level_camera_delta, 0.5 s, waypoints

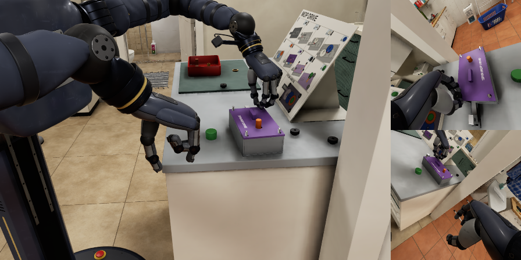R -47 280 449, 0 100 0, 90 0 43, 27, tips 15 17 124, 15 75 125, 6 43 74, -10 41 66, -21 39 59. L 169 336 824, 0 100 0, -53 0 85, 14, tips 16 -32 124, 23 -60 125, 6 -62 125, -10 -42 56, -22 -42 51. Base. Camera 1286, -2 45 89, 100 4 0

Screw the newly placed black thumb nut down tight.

R501500500500500501501t501500500i500500500m500500500l501499499 L502500502500599500486t500483494i499509497m500508497r499498499l500500500 B500500500
